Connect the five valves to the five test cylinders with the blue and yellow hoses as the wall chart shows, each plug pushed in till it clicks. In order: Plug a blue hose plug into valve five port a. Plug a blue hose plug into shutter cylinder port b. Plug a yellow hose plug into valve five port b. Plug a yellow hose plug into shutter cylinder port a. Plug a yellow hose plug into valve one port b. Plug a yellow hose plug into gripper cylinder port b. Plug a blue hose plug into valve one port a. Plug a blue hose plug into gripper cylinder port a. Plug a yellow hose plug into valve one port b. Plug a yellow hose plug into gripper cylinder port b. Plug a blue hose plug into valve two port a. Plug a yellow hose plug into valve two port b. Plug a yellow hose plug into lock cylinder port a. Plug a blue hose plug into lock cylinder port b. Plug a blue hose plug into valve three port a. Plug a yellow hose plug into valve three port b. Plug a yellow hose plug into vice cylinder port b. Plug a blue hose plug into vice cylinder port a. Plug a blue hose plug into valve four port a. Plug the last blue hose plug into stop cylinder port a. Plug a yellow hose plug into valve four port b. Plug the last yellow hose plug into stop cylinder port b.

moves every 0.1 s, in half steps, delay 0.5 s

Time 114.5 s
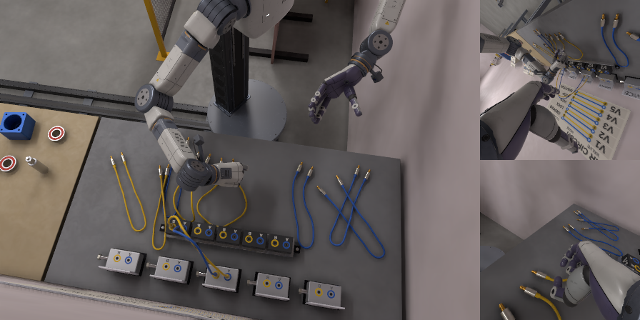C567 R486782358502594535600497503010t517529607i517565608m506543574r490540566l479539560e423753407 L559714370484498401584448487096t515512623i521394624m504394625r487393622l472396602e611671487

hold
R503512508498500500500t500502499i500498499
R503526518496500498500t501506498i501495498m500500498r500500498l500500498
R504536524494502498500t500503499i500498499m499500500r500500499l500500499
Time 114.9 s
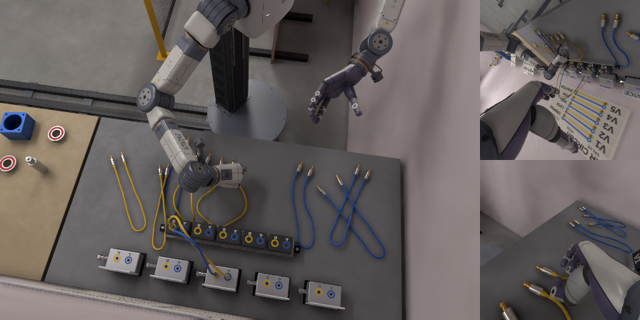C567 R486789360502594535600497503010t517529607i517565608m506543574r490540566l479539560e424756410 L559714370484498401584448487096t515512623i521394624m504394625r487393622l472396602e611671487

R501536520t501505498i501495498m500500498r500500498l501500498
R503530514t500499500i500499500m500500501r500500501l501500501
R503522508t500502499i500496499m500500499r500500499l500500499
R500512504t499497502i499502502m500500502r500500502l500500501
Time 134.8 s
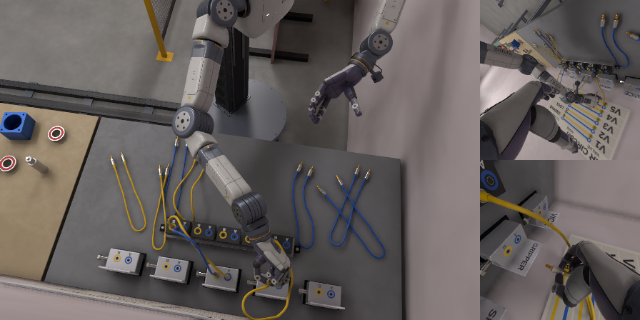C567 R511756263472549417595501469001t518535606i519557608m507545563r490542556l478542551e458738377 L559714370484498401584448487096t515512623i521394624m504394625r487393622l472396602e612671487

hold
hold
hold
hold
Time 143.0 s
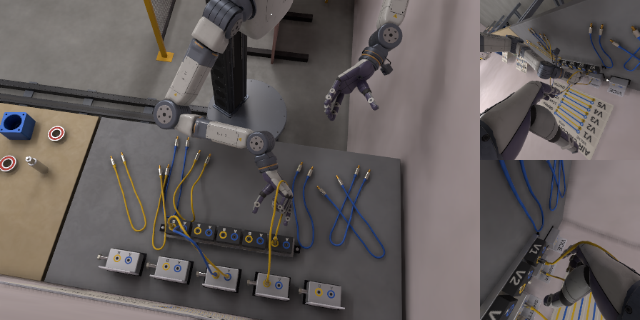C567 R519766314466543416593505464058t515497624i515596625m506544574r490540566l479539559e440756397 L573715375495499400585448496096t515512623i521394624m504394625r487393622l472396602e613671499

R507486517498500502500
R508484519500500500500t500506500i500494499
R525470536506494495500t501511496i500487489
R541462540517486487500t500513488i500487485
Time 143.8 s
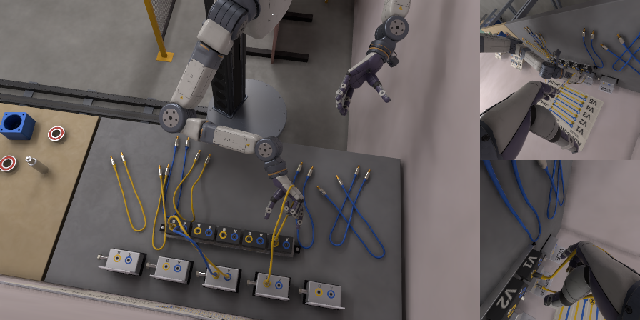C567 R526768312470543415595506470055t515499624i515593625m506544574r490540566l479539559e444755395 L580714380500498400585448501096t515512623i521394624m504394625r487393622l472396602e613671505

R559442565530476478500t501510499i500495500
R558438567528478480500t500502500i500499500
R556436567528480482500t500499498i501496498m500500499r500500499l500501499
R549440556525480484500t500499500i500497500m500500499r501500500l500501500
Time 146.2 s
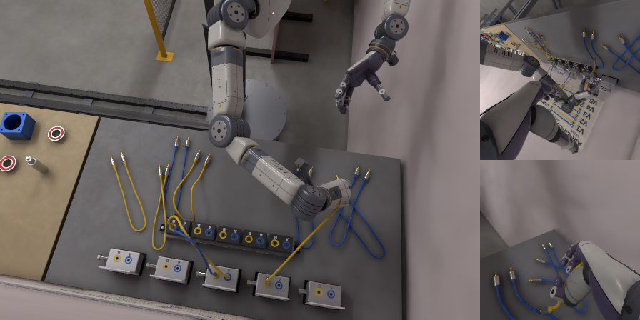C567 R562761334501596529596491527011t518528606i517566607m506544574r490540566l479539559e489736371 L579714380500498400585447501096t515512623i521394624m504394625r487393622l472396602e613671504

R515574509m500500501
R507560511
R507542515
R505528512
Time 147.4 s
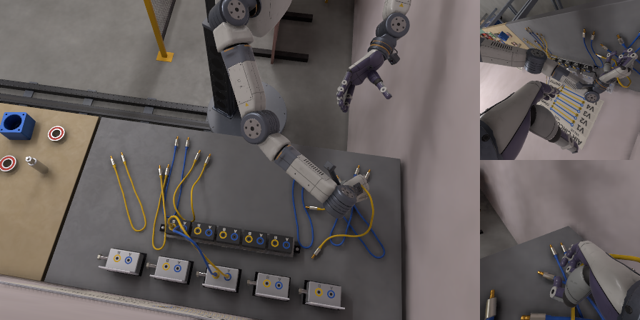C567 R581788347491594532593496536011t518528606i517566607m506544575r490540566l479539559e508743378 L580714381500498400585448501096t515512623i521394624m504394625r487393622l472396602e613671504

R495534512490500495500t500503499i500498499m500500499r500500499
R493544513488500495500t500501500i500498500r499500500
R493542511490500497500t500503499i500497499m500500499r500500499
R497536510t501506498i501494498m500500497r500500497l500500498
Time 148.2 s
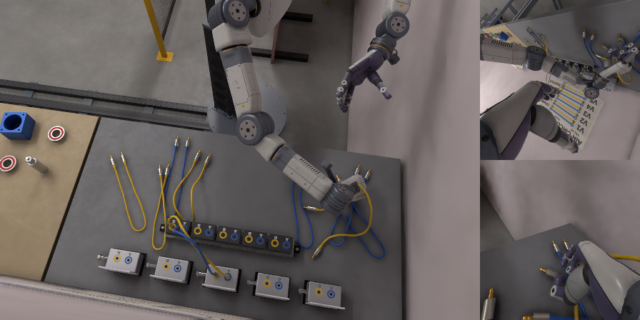C567 R581793348493596527593496536008t518531606i518564607m506543574r490540566l479539559e504747379 L580714381500498400585448501096t515512623i521394624m504394625r487393622l472396602e613671504

Rt499501503i500496501
Rt500502502
Ri501495500
Rt500498501i500499500
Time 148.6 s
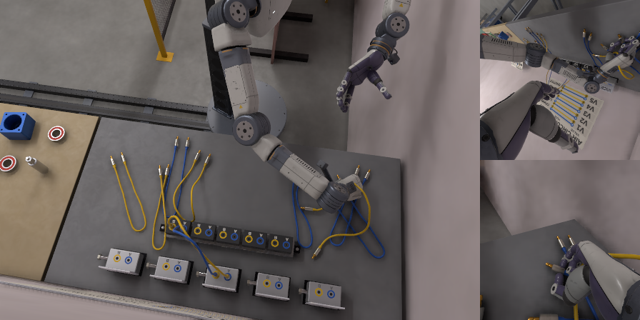C567 R581798349494597525593496536005t518533604i518562607m506543573r490540565l479539559e502750380 L580714381500498400585448501096t515512623i521394624m504394625r487393622l472396602e613671504

R500508500t500503499i501494497m500500499r500500499l500500499
R500506500t501509496i502489494m500500497r500500497l501500497
R500504500t501514493i503486491m500500497
R500498500t501513494i502488493m500500497r500500497l501501497
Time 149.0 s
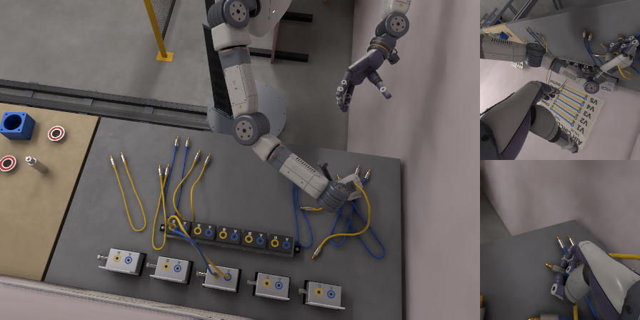C567 R580798350495597525593496536003t518534606i518561608m506543574r490540566l479539560e502750380 L580714381500498400585448501096t515512623i521394624m504394625r487393622l472396602e613671504

R500490502t501514494i503486493m500500497r500500497l501501497e495492494
R500480500t501511495i502488494m500500497r500500497
R500474500t501507497i502491496m500500497r500500497l500500498
R500480500500500500500t501506498i502492496m500500497r500500497l500500498
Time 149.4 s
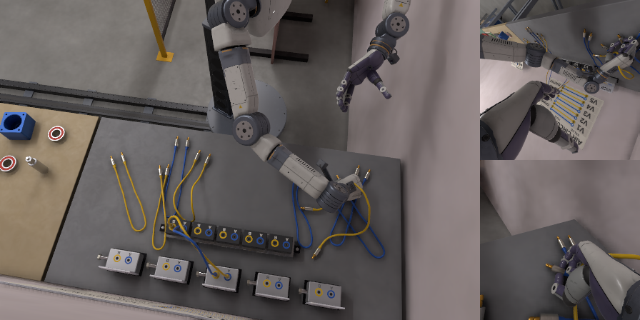C567 R580798349494597525593496536001t518535605i518558607m506543573r490540565l479539559e502750380 L580714381500498400585448501096t515512623i521394624m504394625r487393622l472396602e613671504

Rm500500497l500500498
Ri501492496m500500497r500501498l500501498
Rm500500497
hold
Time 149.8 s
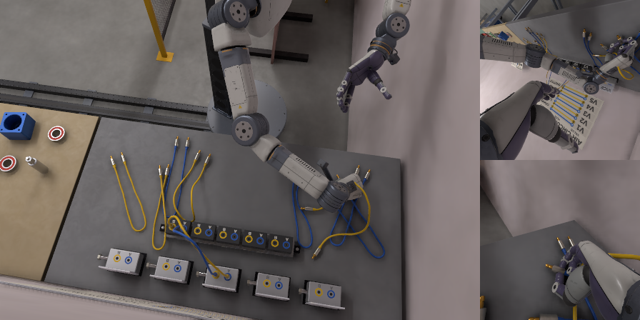C567 R580796350494597525593496536000t518536605i518558608m506543569r490540561l479540555e501749379 L580714381500498400585448501096t515512623i521394624m504394625r487393622l472396602e614671504

Rm500501498r499501499l500501499
hold
hold
Rm500501499r500502499
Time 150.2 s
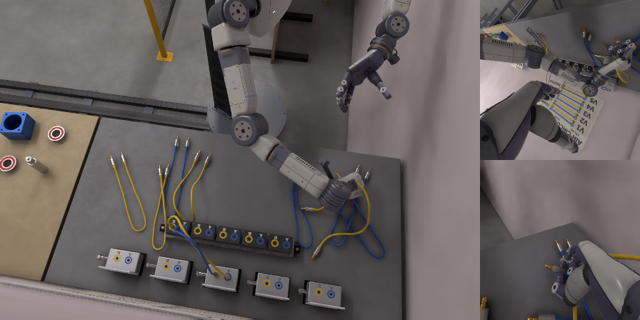C567 R580794350494597525593497536001t518535606i519558608m506543566r490540558l479540552e501748378 L580714381500498400585448501096t515512623i521394624m504394625r487393622l472396602e614671504

R500496500t501508496i502491495
R498478498t501510495i502489494
R496456496
R491432489
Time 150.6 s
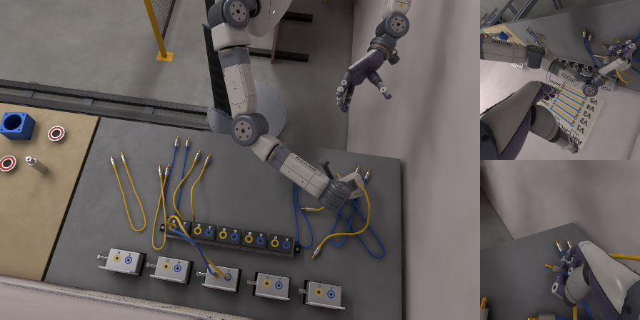C567 R580794350494597525593497536001t518535606i518558608m506544564r490541557l478541551e501748379 L580714381500498400585448501096t515512623i521394624m504394625r487393622l472396602e614671504

R483418482
R471414469494504501500
R461426460486508503500
R459444460476514504500
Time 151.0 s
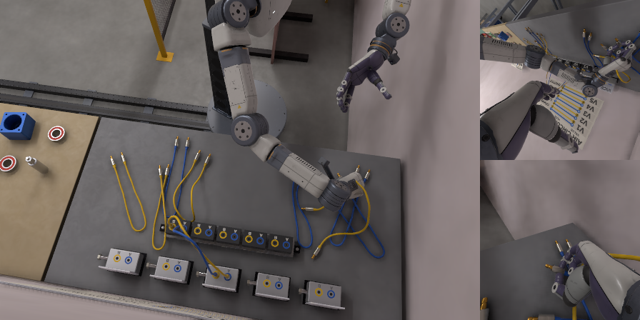C567 R580792350494597525593497536001t518535605i518558608m506545563r490543556l478542551e501748378 L580714381500498400585448501096t515512623i521394624m504394625r487393622l472396602e614671504

R463460463470518503500t502512494i503487492
R467474467467518505500i503488493
R469482469465518505500t501510496i502489494
R470486471465520505500t501511495i501488493
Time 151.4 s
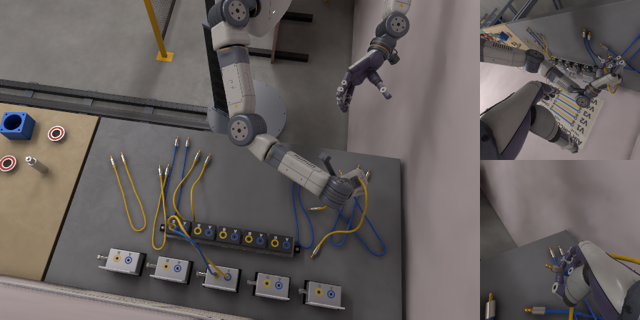C567 R577777346494597523593497536001t517535605i518558608m506545563r490543556l478542551e498742375 L580714381500498400585448501096t515512623i521394624m504394625r487393622l472396602e614671504

R468488471463520505500t502513494i499486491
R470490473463520505500t503515492i502484489
R472494473465520505500t504517491i502482488
R474496474465520505500t504519489i503480486
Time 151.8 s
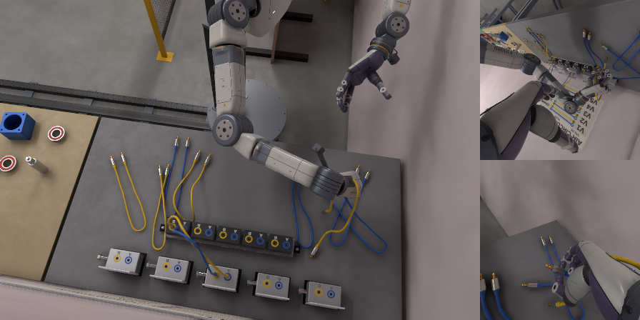C567 R569768337493600505597506524001t518536605i520558608m506545563r490543556l478542551e487739372 L580714381500498400585448501096t515512623i521394624m504394625r487393622l472396602e614671504

R474496474465520505500t505521487i504479484
R472496473463520505500t504521487
R472498473463520507500i505479485
R474500474465520507500
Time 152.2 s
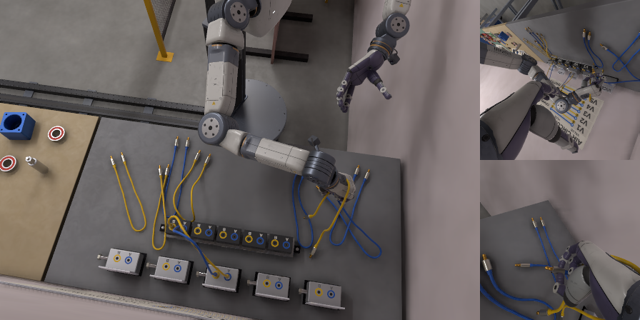C567 R563765330488597481599514508000t516536605i520558608m506545563r490543556l478542551e476737372 L580714381500498400585448501096t515512623i521394624m504394625r487393622l472396602e614671504

R474500474465520505500
R474500472463520505500
R472502471463520505500
R473502470465520507500
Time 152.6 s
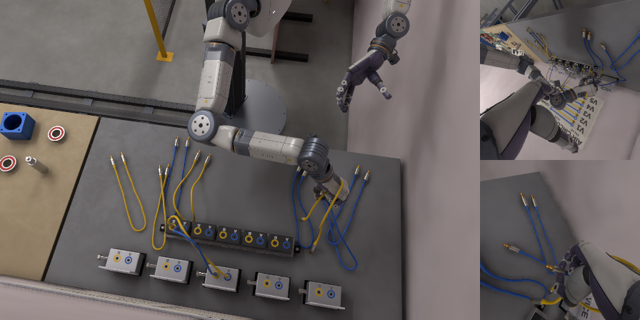C567 R557764324480590460598517490000t516536605i518557608m506545563r490543556l478542551e469735373 L580714381500498400585448501096t515512623i521394624m504394625r487393622l472396602e614671504

R471502467465520507500
R471504467463520507500
R467504465463520505500
R465504461463520505500e500508502
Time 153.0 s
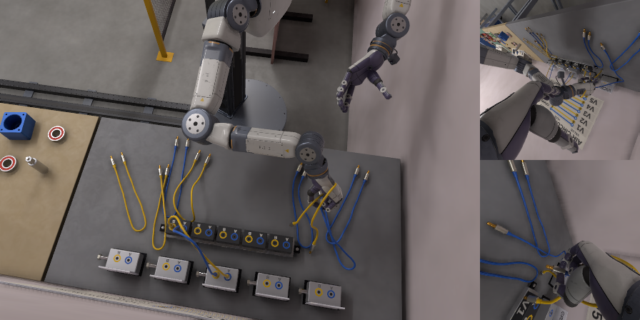C567 R551764318470576443595516472000t516536605i518558608m506545563r490543556l478542551e465734373 L580714381500498400585448501096t515512623i521394624m504394625r487393622l472396602e614671504

R462504455465520505500
R454502448473514506500
R449504445482510504500
R450506447
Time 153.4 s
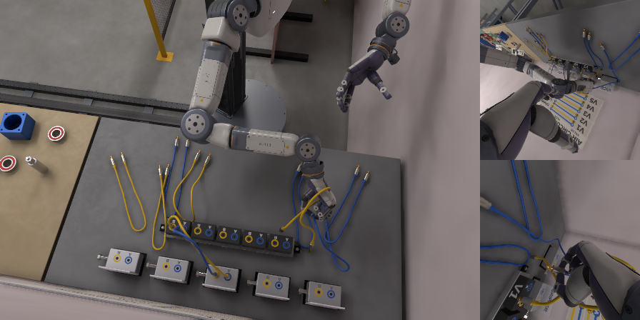C567 R545764311458559431589510455000t516536605i518558608m506545563r490543556l478542551e464736374 L580714381500498400585448501096t515512623i521394624m504394625r487393622l472396602e614671504

R458514454
R475520470
R487524485
R496516496
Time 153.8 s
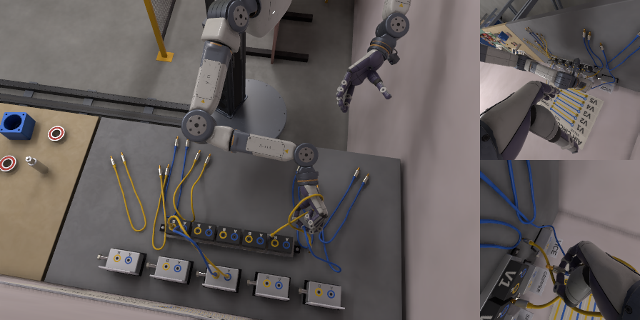C567 R536764301447541426582502443000t516536605i518558608m506545563r490543556l478542551e463737375 L580714381500498400585448501096t515512623i521394624m504394625r487393622l472396602e613671504

R498506500
Rt504519489i504480486
Rt504515492i504484490m500501498r500501499l500501499
Rt503511495i502488493
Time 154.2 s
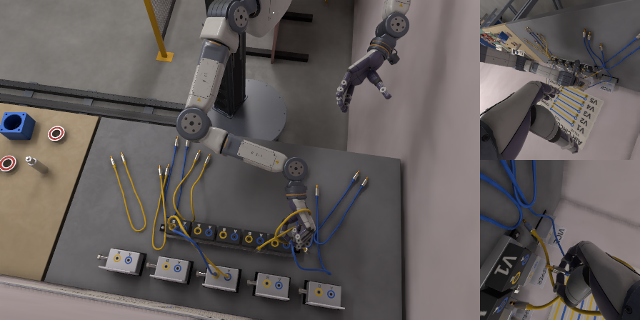C567 R528766292445538425581500441000t516536605i518558608m506545563r490543556l478542551e460736375 L580714381500498400585448501096t515512623i521394624m504394625r487393622l472396602e613671504

R498504496494506499500t502509496i502489494
R495512492482514498500
R495518494480514498500t502510496m500499500l500499501
R496518498t502511495i502488493r500499501
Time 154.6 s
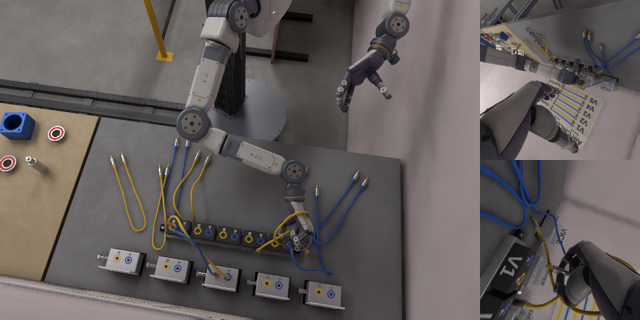C567 R527768291446538425581500441000t516536605i519558608m506545563r490543556l478542551e460736375 L580714381500498400585448501096t515512623i521394624m504394625r487393622l472396602e613671504

R498512500t502510496i502489494
R500510502
R500510504
R502512504t503512495i503488493
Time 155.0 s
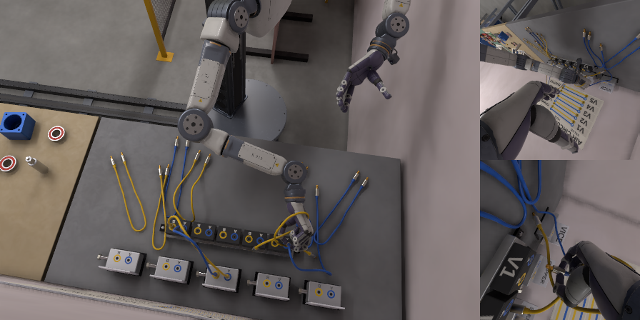C567 R527769291443534426578496438001t516535605i518558608m506546562r490544555l478543550e461739376 L580714381500498400585448501096t515512623i521394624m504394625r487393622l472396602e613671504

R502512502t503514493i503486491
R502512502t503516491i501484489
R500510502t503518490i498483489
R500510502t504520489i502481487
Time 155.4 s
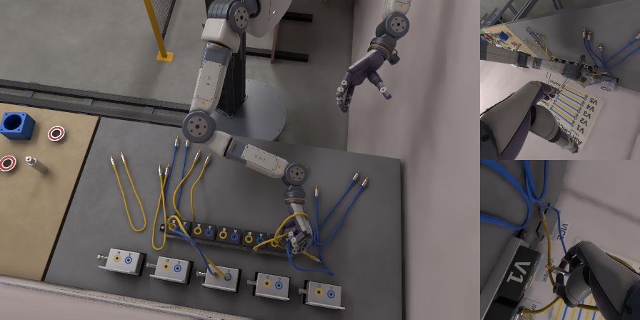C567 R526772290440531426576493436001t516535605i518557608m506546562r490543556l478542551e463741377 L580714381500498400585448501096t515512623i521394624m504394625r487393622l472396602e613671504

R500510502t505520488i504480486
R500510502i504480486
R500510504502500498500
R501510508509500493500
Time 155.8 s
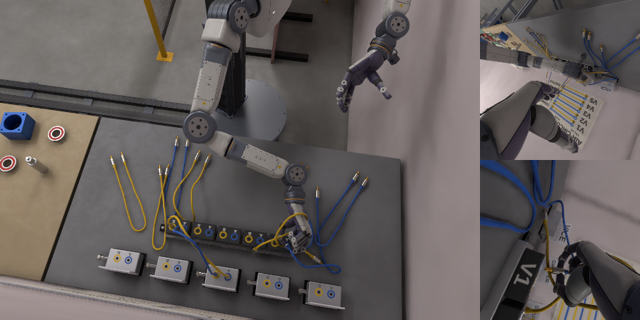C567 R526774291440531426576493436001t516536605i521557608m506546562r490543556l478542551e463743377 L580714381500498400585448501096t515512623i521394624m504394625r487393622l472396602e613671504

R501512508511500491500
R499516508
R499520506
R497524506
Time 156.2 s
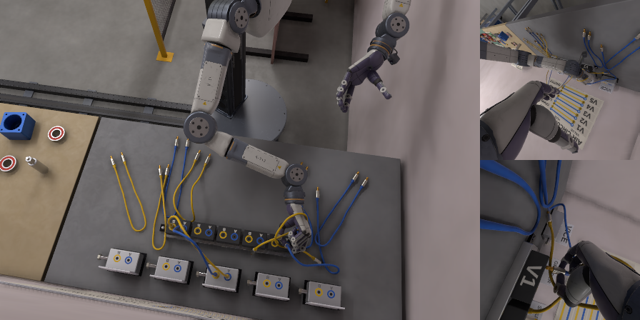C567 R526776292440531426576493436001t516536605i518557608m506546562r490543556l478542551e464743377 L580714381500498400585448501096t515512623i521394624m504394625r487393622l472396602e613671504

R497526506
R495532506502500502500
R496532504
R496530504
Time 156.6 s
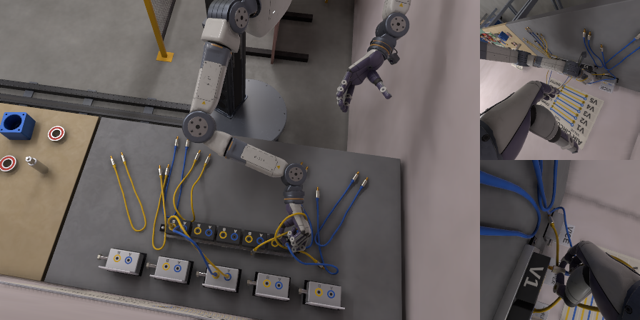C567 R527778293442537427576492435000t516536605i518557608m506546562r490543556l478542551e463743378 L580714381500498400585448501096t515512623i521394624m504394625r487393622l472396602e613671504

R497526506
hold
hold
R496526504
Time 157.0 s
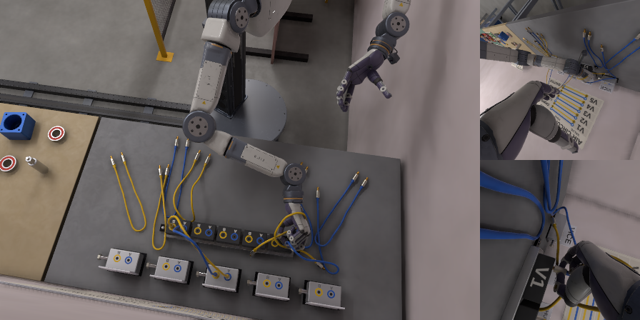C567 R526780293442537427576492435000t516538604i519557607m506546562r490543556l478542551e463744378 L580714382500498400585448501096t515512623i521394624m504394625r487393622l472396602e613671504

hold
hold
hold
hold
